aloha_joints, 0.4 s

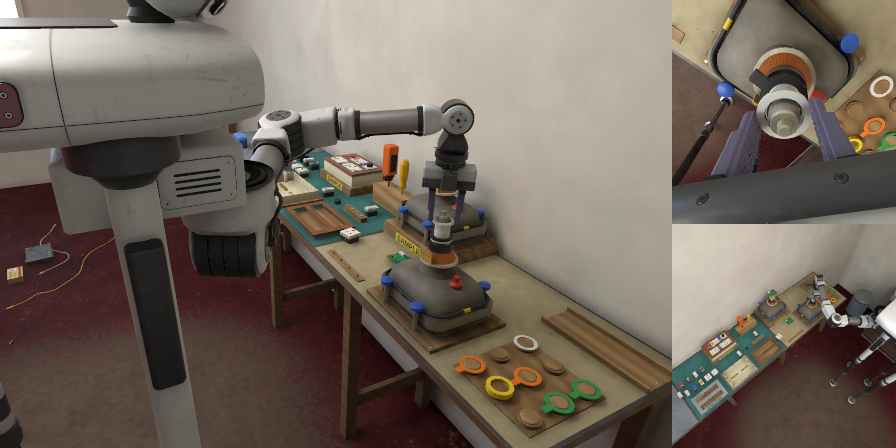R joints -62 100 83 94 79 96 95, 753 133 1031, -1 -1 -100, 79 -61 0, 47. Torso joints 662. Base. Camera 92 -627 1470, 41 80 -43, 89 -45 2
[-1.090, 1.748, 1.451, 1.634, 1.371, 1.676, 1.666, 0.43, 0.662, 0.000, 0.000, 0.000]

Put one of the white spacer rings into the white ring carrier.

[-1.097, 1.755, 1.472, 1.643, 1.363, 1.648, 1.373, 0.34, 0.662, 0.000, 0.000, 0.000]
